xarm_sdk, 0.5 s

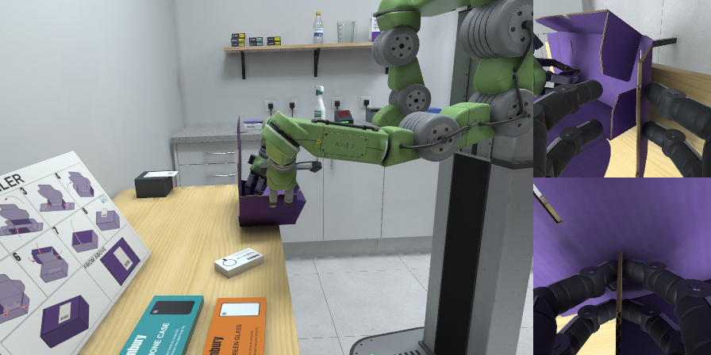R 520 -310 24, 31 -20 -93, 52 85 -1, 0, tips 18 -7 145, 18 5 145, -18 3 144, -18 -8 145. L 501 1 128, -12 -72 -69, 15 67 -72, 32, tips 18 24 147, 18 -23 147, -18 -24 147, -18 26 147. Base. Camera 707 860 404, -19 -95 -26, -98 21 -4
right.set_servo_cartesian([519.9, -310.3, 23.7, -179.5, 21.9, 148.8])
right.set_gripper_position(0)
right.move_thumb(18.1, -6.9, 144.7)
right.move_index(18.4, 4.9, 144.7)
right.move_middle(-18.4, 3.2, 144.2)
right.move_ring(-18.4, -8.4, 144.6)
left.set_servo_cartesian([500.6, 0.9, 127.7, -133.5, 1.7, 169.0])
left.set_gripper_position(215)
left.move_thumb(18.1, 24.4, 147.1)
left.move_index(18.4, -23.5, 147.0)
left.move_middle(-18.4, -23.8, 146.5)
left.move_ring(-18.4, 25.6, 146.6)
base.move(0.0, 0.0, 0.0)

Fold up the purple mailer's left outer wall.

right.set_servo_cartesian([515.7, -309.3, 8.2, -179.3, 20.2, 149.1])
right.move_thumb(18.6, 23.6, 123.7)
right.move_index(18.4, -37.2, 110.1)
right.move_middle(-18.4, -37.8, 109.4)
right.move_ring(-18.4, 36.0, 110.7)
left.set_servo_cartesian([491.8, -82.1, 164.0, -123.0, 0.0, 171.7])
left.move_index(18.4, -23.1, 147.2)
left.move_middle(-18.4, -24.3, 147.4)
left.move_ring(-18.4, 21.6, 146.2)
base.move(0.1, 0.0, 0.0)
